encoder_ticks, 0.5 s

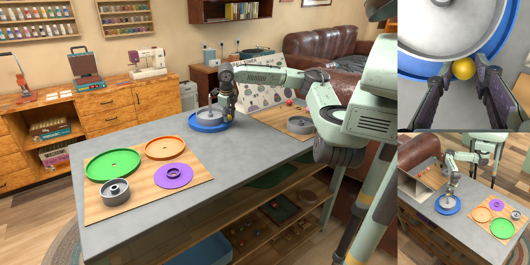R joints 70 103 -80 102 89 -100 -147, 718 -208 51, 10 -26 -96, -4 -97 26, 33. Torso joints 593. Base. Camera 203 660 521, 56 -68 -48, -79 -61 -6
2843,3218,1135,3210,3058,911,380,33,593,0,0,2048

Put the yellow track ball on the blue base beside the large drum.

2844,3210,1129,3216,3049,916,384,0,593,0,0,2048
